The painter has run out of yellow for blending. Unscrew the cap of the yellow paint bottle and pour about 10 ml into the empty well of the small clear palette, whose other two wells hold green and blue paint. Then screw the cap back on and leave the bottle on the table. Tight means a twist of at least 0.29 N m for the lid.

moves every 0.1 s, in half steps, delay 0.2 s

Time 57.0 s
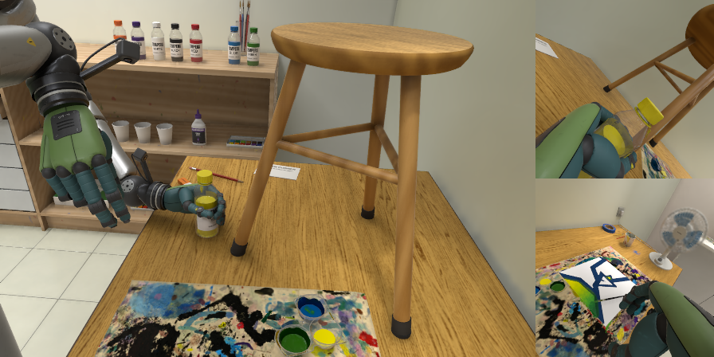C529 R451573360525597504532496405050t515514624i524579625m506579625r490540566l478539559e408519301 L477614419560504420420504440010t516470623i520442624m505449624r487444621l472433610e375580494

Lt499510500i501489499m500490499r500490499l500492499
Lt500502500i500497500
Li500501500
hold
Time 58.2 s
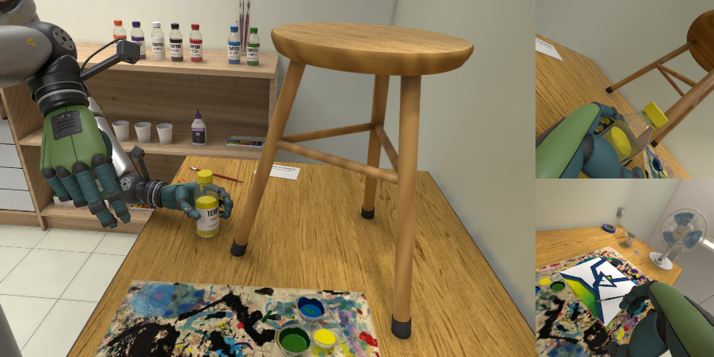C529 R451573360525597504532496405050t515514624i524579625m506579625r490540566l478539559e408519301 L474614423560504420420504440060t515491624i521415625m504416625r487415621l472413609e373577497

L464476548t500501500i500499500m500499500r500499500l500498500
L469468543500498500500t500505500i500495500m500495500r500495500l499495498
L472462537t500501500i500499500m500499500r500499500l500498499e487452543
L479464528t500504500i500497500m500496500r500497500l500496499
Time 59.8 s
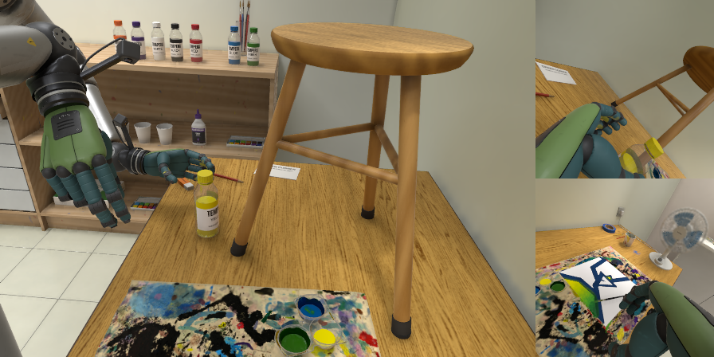C529 R451573361525597504532496405050t515514624i524579625m506579625r490540566l478539559e408519301 L462602440561504420420504440076t515498625i521408625m504408625r487408622l473408608e366560514

hold
hold
hold
hold
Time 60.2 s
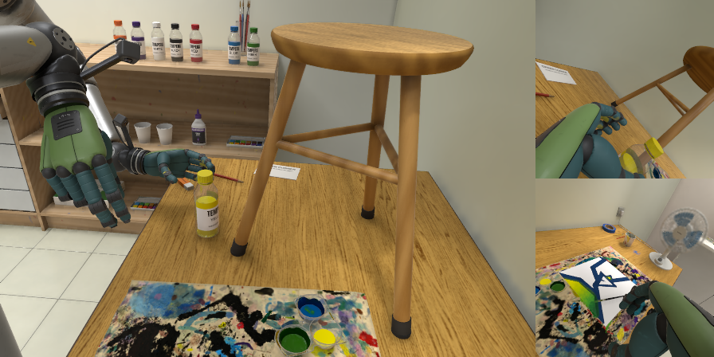C529 R451573361525597504532496405050t515514624i524579625m506579625r490540566l478539559e408519301 L462602440561504420420504440076t515498625i521408625m504408625r487408622l473408608e366560514

hold
hold
hold
hold
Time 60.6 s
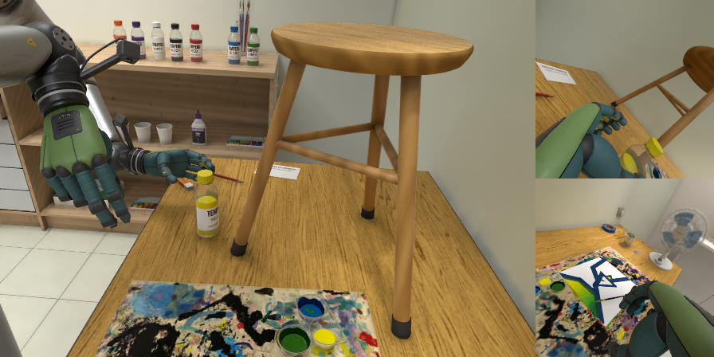C529 R451573361525597504532496405050t515514624i524579625m506579625r490540566l478539559e408519301 L462602439561504420420504440076t515498625i521408625m504408625r487408622l473408608e366560514

done
